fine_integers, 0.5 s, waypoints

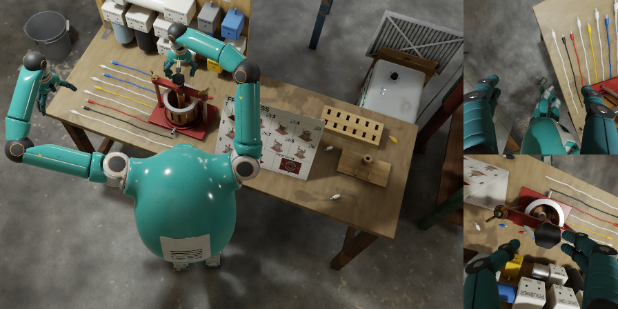R 449 -8 326, -1 3 -100, 3 100 3, 66, tips 0 -42 146, 12 42 147, -12 41 147. L 361 470 315, 1 0 -100, 64 -77 1, 126, tips 0 75 145, 12 -74 147, -12 -74 147. Base. Camera -621 -98 1771, 44 -5 -90, -7 -100 3
44941,-762,32640,-524,-31326,-416,6628,0,-4219,14588,1151,4163,14651,-1152,4073,14675,36067,47014,31476,29454,10719,182,12610,0,7514,14544,1152,-7404,14655,-1152,-7404,14655,0,0,0

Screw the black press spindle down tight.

43163,-11664,33640,5179,-30791,-318,7602,0,-5119,14589,1152,4961,14651,-1152,4975,14675,36028,46834,31550,29519,10592,175,12610,0,7514,14544,1151,-7404,14655,-1151,-7404,14655,-1,-7,-2
